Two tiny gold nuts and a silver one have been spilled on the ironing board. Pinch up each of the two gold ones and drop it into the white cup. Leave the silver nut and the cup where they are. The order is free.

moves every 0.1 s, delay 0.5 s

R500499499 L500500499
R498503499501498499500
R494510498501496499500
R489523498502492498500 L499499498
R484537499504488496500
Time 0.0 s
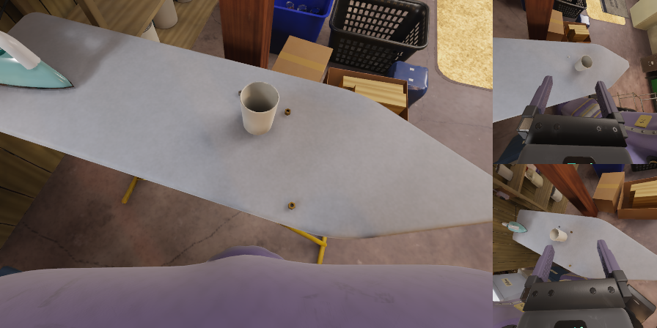C567 R569534297464559572590542510068e596544223 L451535312563561549576466445068e403544251

R481546500505485494500
R480549500505483494467
R479549499505483494500
R478548498504483494500e497504496
R476547496504483494500e500501500
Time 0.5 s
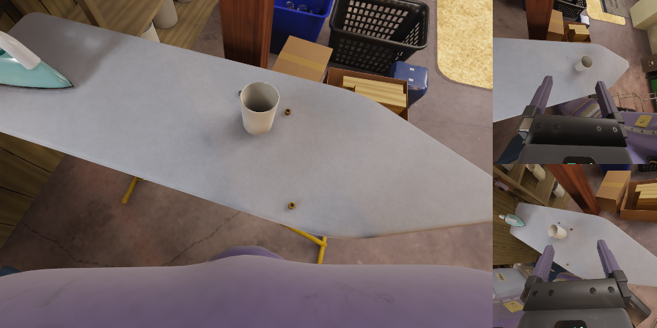C567 R566542297460559570590538520068e595547220 L451535312563561549576466445068e403544252

R474546494505483494500e501502504
R471544491505483494500
R468541487505483494500
R466538483504483494500
R464534480504483494500
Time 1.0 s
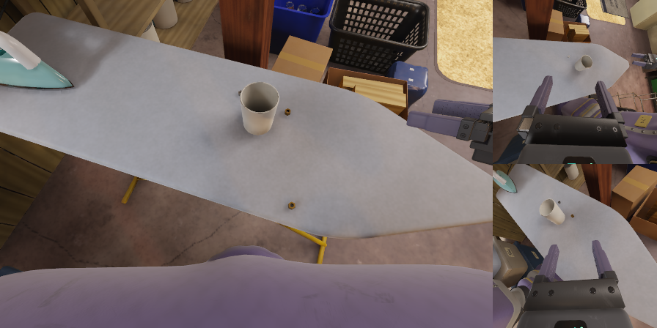C567 R554569297445558560582526550045e591554215 L451535312563561549576466445068e403544252

R462529476505483494500
R461524473505484494500
R467516474504486495500
R475509477503488496500
R485505484501492497500
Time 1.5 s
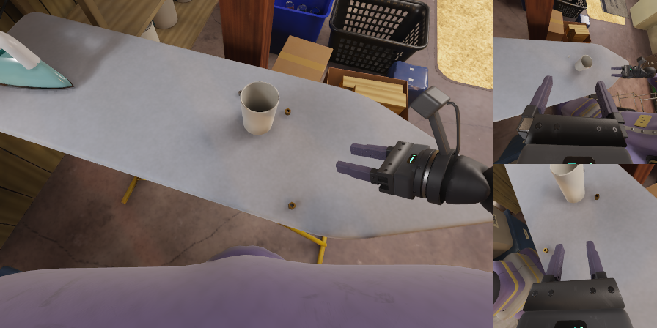C567 R536592291434559546564512576035e591556218 L451535312563561549576466445068e403544252

R493501492
hold
hold
R501500499
hold
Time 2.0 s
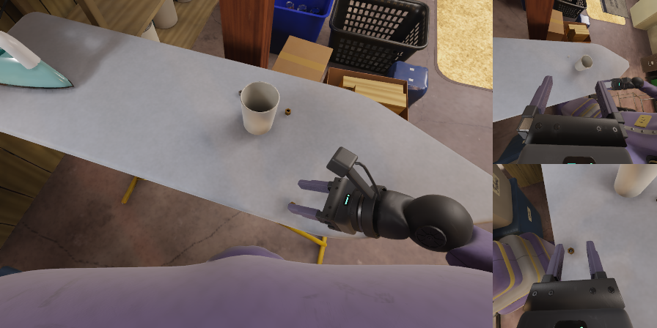C567 R518601279429562534543500590035e587563219 L451535312563561549576466445068e403544252

hold
R501500498
hold
R501499499
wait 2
R500500499501500500494
R500502499
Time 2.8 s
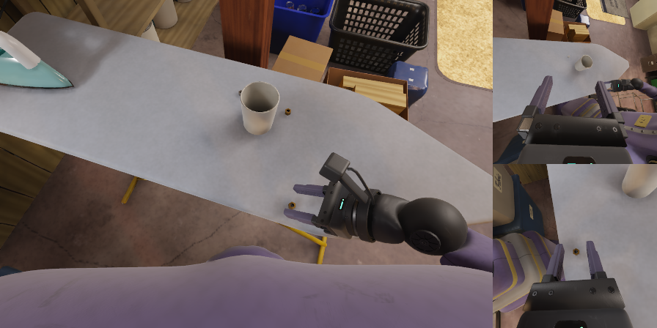C567 R518602278429563532542500591035e586564219 L451535312563561549576466445068e403544252

R500504499
R500505499
R500505499
R500505499
R501505499
R501505500
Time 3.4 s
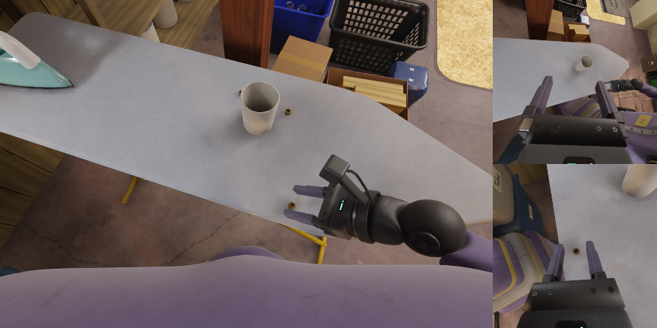C567 R518602277429563533542500591029e586564219 L451535312563561549576466445068e403544252

R500505500
R500505499
R501504499
R501504499
R500499499
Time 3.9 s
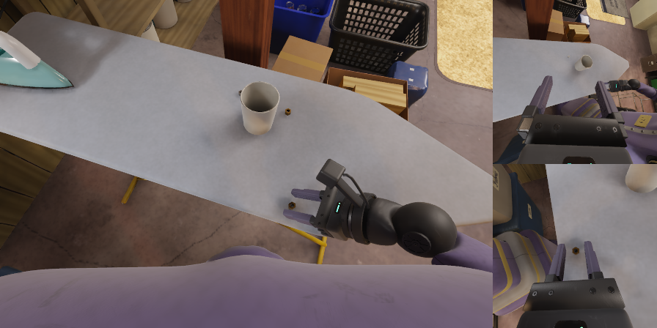C567 R518606278429563533542500591029e585565218 L451535312563561549576466445068e403544252

hold
R501500500
hold
hold
hold
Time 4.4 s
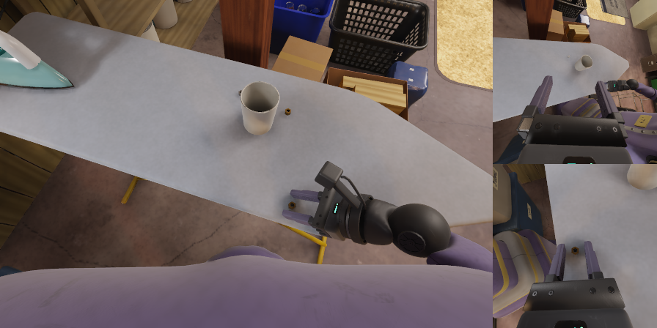C567 R517607278429562533542500591029e585566219 L451535312563561549576466445068e403544252

R500500499500500500471
hold
hold
hold
hold
hold
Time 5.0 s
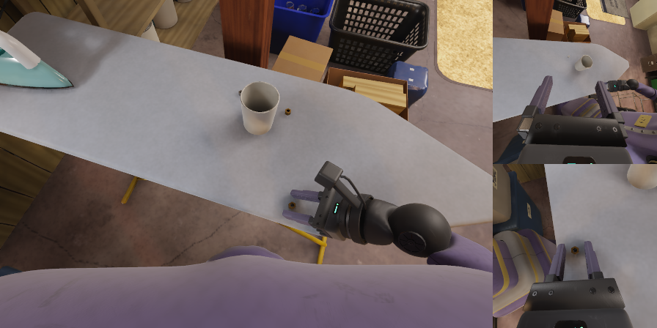C567 R517607278429563533542500591029e585566219 L451535312563561549576466445068e403544252

R501493505
R501486512500502499500
R499478522500504499500
R497473531500505500500
R495470535500505500500
R493470536500506499500
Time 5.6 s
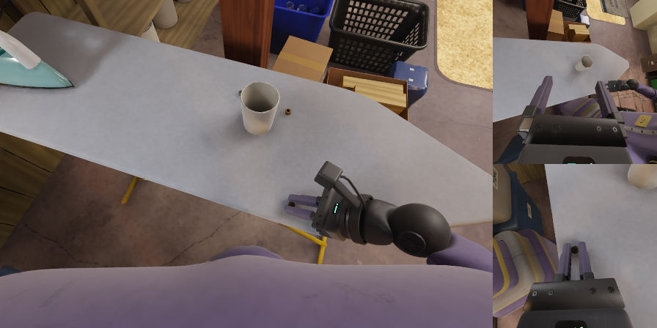C567 R517607278429563533542500591011e585566219 L451535312563561549576466445068e403544252

R490471536500506499500
R488473536500506500500
R485476536500506500500
R483481537500506500500
R482492535500505500500
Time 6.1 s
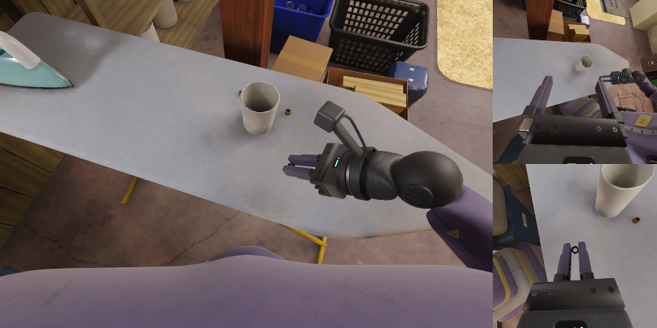C567 R516594293433564537549500587011e582572229 L451535312563561549576466445068e403544252

R484503530501504499500
R490507520501503499500
R496506509501502500500
R500503502
hold
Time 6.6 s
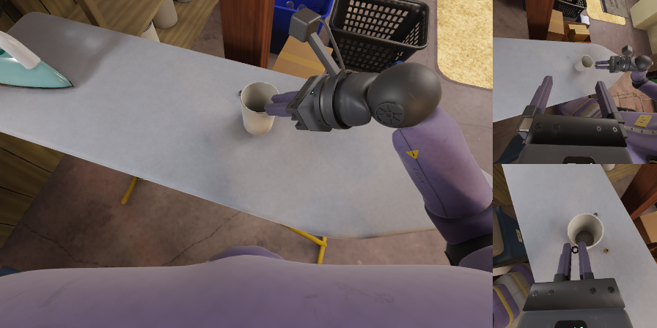C567 R508582314438566544558501581011e571577253 L451535312563561549576466445068e403543251

hold
hold
R501500499500500500513
hold
hold
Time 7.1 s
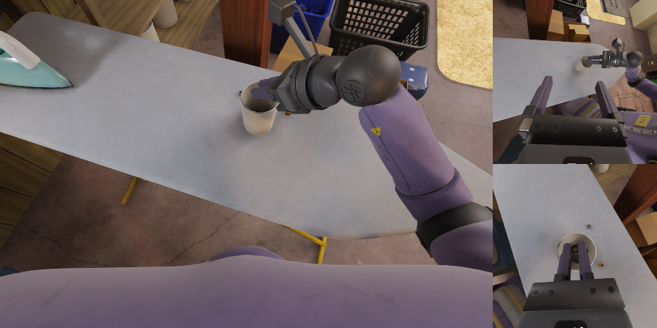C567 R504584321441566546561499579011e564578260 L451535312563561549576466445068e403543251

hold
R503497500500500500511
R509493501500499500500
R521491502500498501500
R536490503500496501500
R541498505500495500500
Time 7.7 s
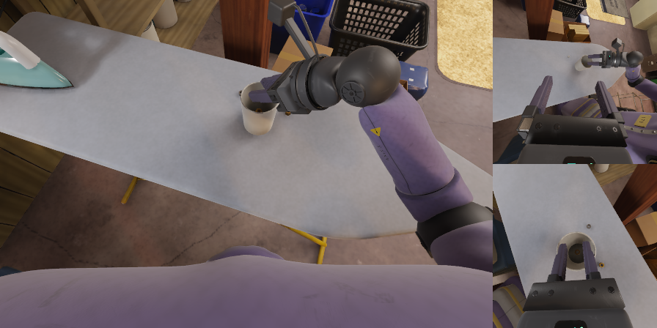C567 R504585321441566546561499579024e564578260 L451535312563561549576466445068e403543251

R536515507500495500500
R523531507500495500500
R506540507500495500500
R495540504500495500500e484511501
R492532502500496500500
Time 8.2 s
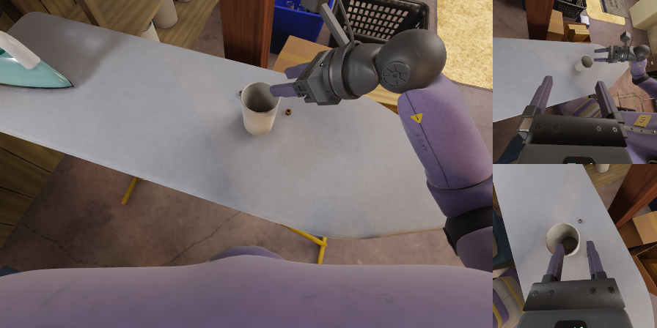C567 R515581323438565544558500582035e570574259 L451535312563561549576466445068e403543251

R493520500
R496508499
R499502499
hold
hold
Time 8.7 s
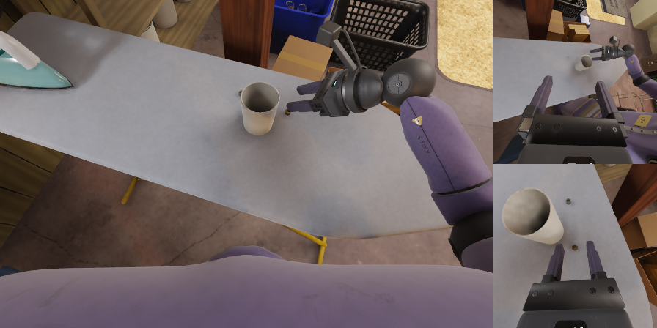C567 R521599327434565537549501587035e571575256 L451535312563561549576466445068e403543251

hold
R500499499500499500500
R500501499500499500494
R499504499
R499506499501499500500
R499507499
R499506499500500500500
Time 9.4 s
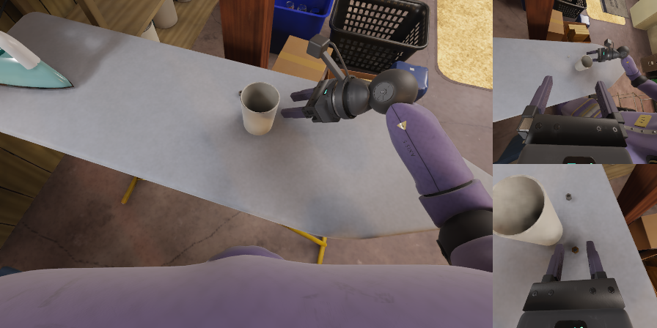C567 R520603327434565537549500587035e569577256 L451535312563561549576466445068e403543251

R500504499
hold
hold
R501499499500500500471
hold
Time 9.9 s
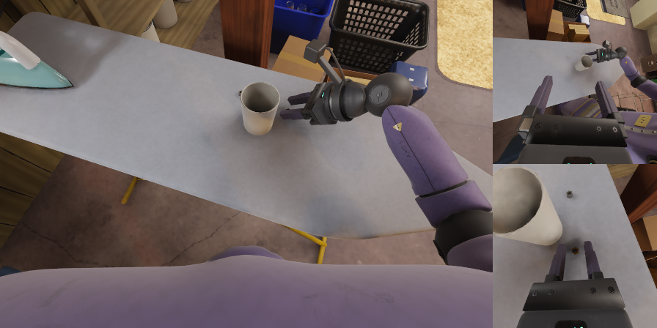C567 R519606327433565536547500588029e568577256 L451535312563561549576466445068e403543251

hold
hold
hold
hold
hold
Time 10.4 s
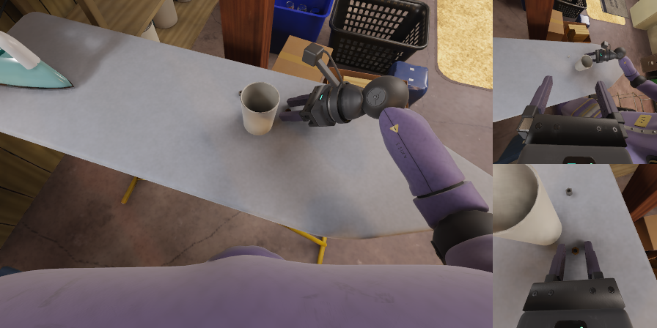C567 R519607327433565536547500588025e568577256 L451535312563561549576466445068e403543251

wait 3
R500499499
hold
hold
R503491498500501500500
R507482498500502500500
R511470496500504500500
R512459495500505500500
R506455493500505500500
R496457491500505501500
R480468491501505501500e492501510
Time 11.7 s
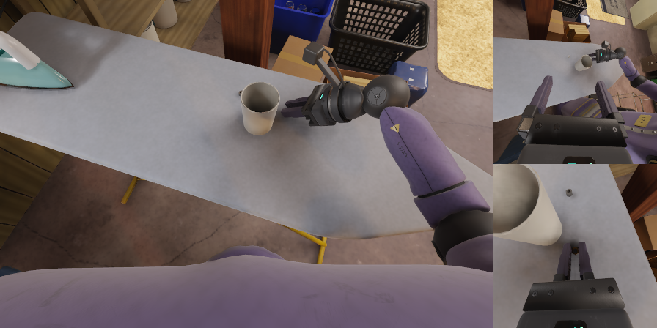C567 R519606327434566536548500588012e568577256 L451535312563561549576466445068e403543251

R465482492500505500500
R461496494500504500500
R465506495500504501500
R477508496
R489507497500501500500
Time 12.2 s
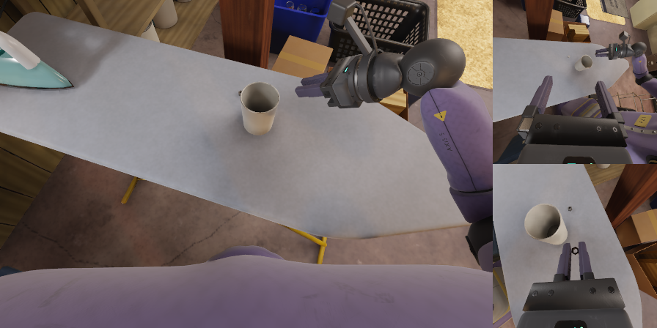C567 R522585324437566542555500583012e575572256 L451535312563561549576466445068e403544251

hold
hold
hold
hold
R501499499501500500513
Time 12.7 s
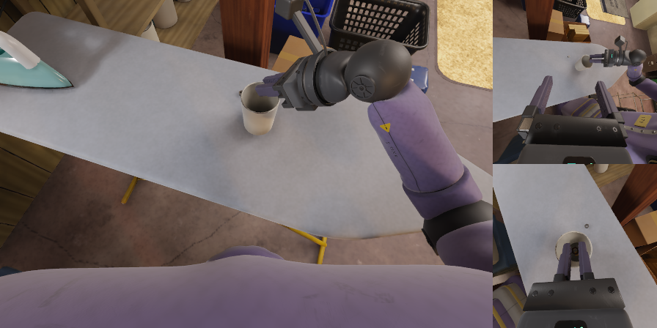C567 R505583322440565547562500579012e565577260 L451535312563561549576466445068e403543251

hold
hold
hold
R501499499500500500540
R503494497500500500540
R507488494500500501530
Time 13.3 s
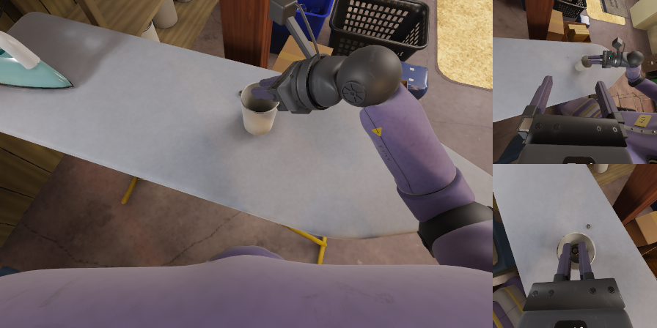C567 R504584321441566547562499579017e564578260 L451535312563561549576466445068e403543251

R516480487
R522473481
R525472479
R523475481
R516482486
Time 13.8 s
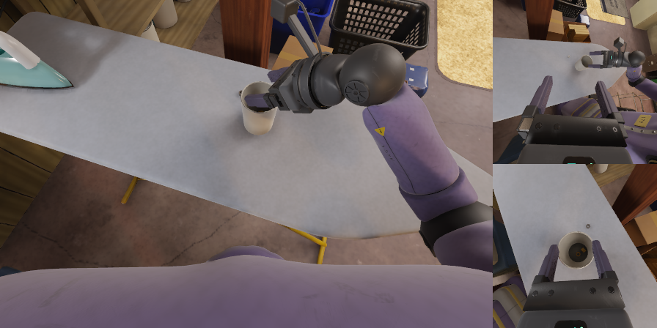C567 R505582321441565547562499578060e565577260 L451535312563561549576466445068e403543251

R509490492
R504496496
hold
R501499499
hold
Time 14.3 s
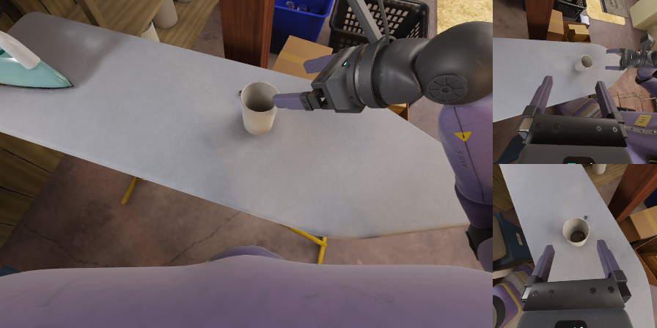C567 R516569312441565547562500578068e575572257 L451535312563561549576466445068e403543251

hold
hold
hold
hold
hold
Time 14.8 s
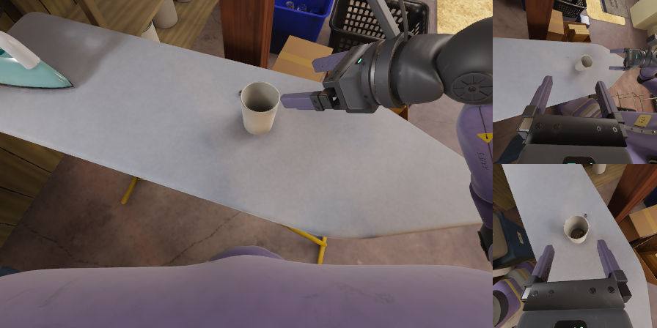C567 R517568310440565547562500579068e577571256 L451535312563561549576466445068e403543251

hold
hold
hold
hold
hold
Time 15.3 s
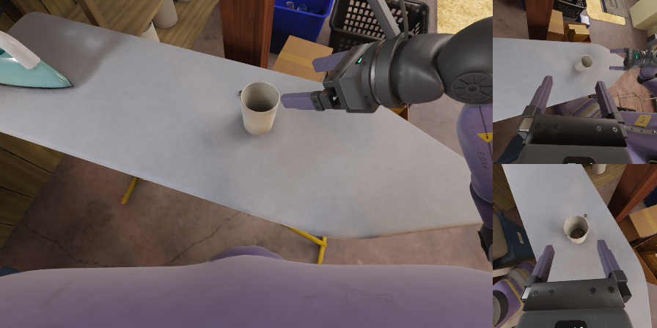C567 R517568310440565547562500579068e577571256 L451535312563561549576466445068e403543251

done
